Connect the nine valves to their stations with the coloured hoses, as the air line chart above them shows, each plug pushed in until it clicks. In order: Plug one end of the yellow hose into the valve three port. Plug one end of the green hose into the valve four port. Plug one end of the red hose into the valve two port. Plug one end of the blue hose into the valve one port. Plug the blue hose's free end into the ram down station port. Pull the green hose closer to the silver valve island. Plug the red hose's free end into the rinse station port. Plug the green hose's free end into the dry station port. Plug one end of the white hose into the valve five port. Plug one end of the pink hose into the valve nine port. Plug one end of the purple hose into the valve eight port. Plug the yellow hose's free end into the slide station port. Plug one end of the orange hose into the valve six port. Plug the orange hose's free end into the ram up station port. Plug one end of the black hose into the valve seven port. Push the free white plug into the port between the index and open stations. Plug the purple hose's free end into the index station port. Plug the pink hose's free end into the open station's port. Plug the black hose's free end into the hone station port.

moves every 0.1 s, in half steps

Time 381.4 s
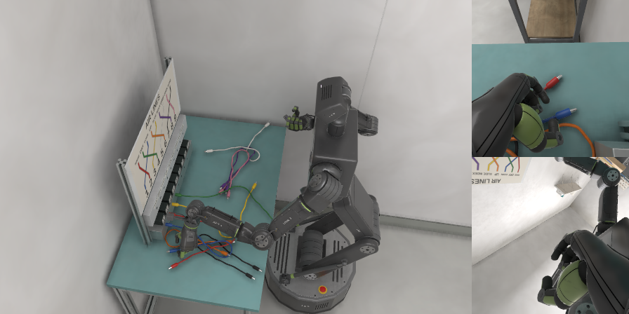C550 R556859610482402492453516413017t517524607i517569608m506544574r490540566l479539559e652892620 L428928480451586517483472594017t517475606i517431608m507456574r490460567l479461559e519890471

L496512511460498493500
L495510509462498494500
L497506507471498495500
hold
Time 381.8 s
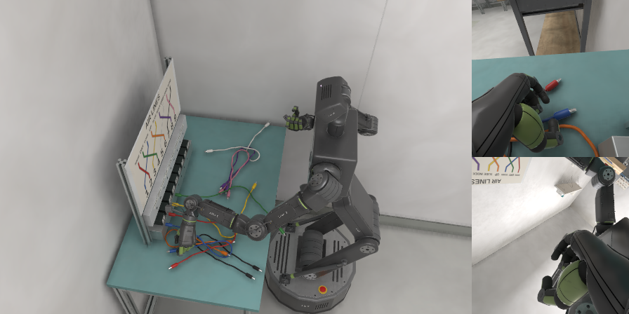C550 R556859611482402492453516413017t517524607i517569608m506544574r490540566l479539559e652892620 L427931481455589493481498598017t517475606i517431608m507456574r490460567l479461559e514888480

L502498500496500499500
L502498498
hold
L500500500t500498500
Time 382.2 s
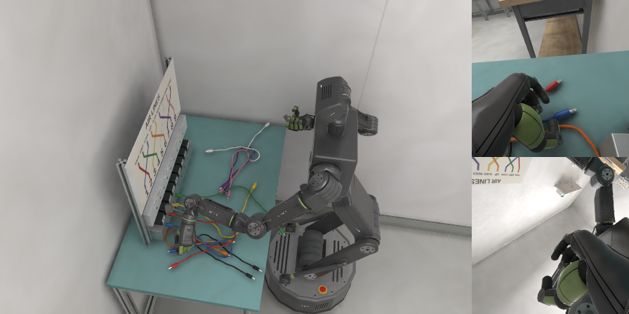C550 R556859611482402492453516413017t517524607i517569608m506544574r490540566l479539559e652892620 L427931481456589491481501598017t517475606i517431608m507456574r490460567l479461559e514888481

L496504499t500495499i501505498m500500499r500500499
L489510496500502502500t500497500i500502500m499500500
L487518494t500494498i501506498m500500499r500500498l500500499
L487522494500502500500t500501500i500500501m500500501r499500500l500500501
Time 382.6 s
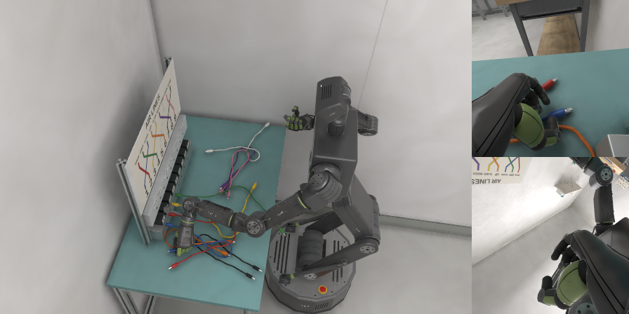C550 R556859611482402492453516413017t517524607i517569608m506544574r490540566l479539559e652892620 L425933481455589491481500598011t517471606i517434607m506456573r490460566l479461559e513887482

L491522495t500497498i501505498m500500499r500500499l500500499
L498522498t500503501i499498501m500500501r500500501l500500501
L500518500t500502501
L502512500
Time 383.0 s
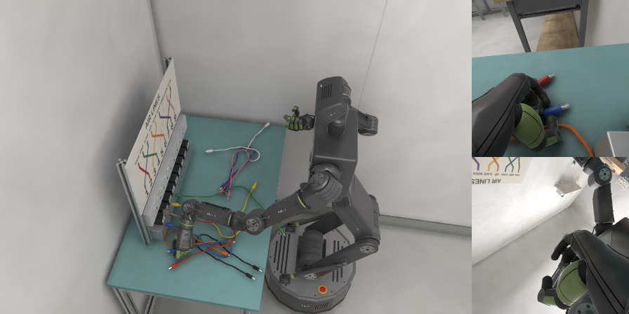C550 R556859611482402492453516413017t517524607i517569608m506544574r490540566l479539559e652892620 L424938480455589491482500598010t518470604i517435608m506456574r490460566l479461560e512887485

L502510500t500503502
Li500499500
Lt499504503
hold
Lt499499503i500505500
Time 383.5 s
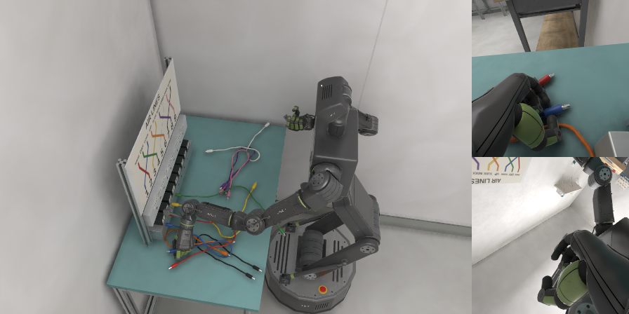C550 R556859611482402492453516413017t517524607i517569608m506544574r490540566l479539559e652892620 L424938480455589492482500598011t518470605i517433608m506456574r490460566l479461560e512887485

L500506500t499498502
L500504500i501505500
L502504498500500500500t500498501i501505500
L501502496i501505500
